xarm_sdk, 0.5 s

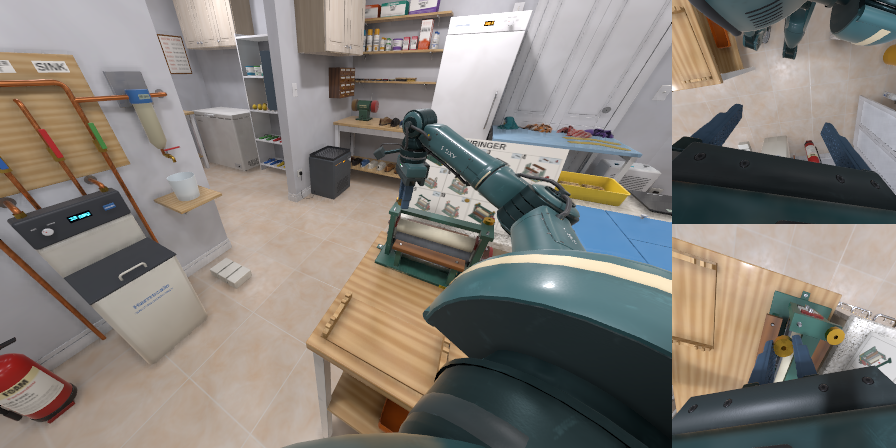R 421 -562 231, 0 1 -100, 78 -62 -1, 24. L 260 124 447, 0 0 -100, 0 100 0, 110. Base. Head -39 34. Camera 98 -55 542, 64 -51 -57, -62 -78 0
right.set_servo_cartesian([420.8, -561.6, 230.6, -179.5, -0.7, 51.6])
right.set_gripper_position(187)
left.set_servo_cartesian([260.0, 124.1, 447.3, -179.9, 0.1, -180.0])
left.set_gripper_position(850)
base.move(0.0, 0.0, 0.0)
head.move(-38.6, 34.5)

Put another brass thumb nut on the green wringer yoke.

right.set_servo_cartesian([449.2, -569.3, 216.6, -180.1, 0.0, 61.7])
right.set_gripper_position(111)
left.set_servo_cartesian([260.2, 124.1, 447.3, -179.9, 0.0, -180.0])
base.move(0.1, 0.0, 0.0)
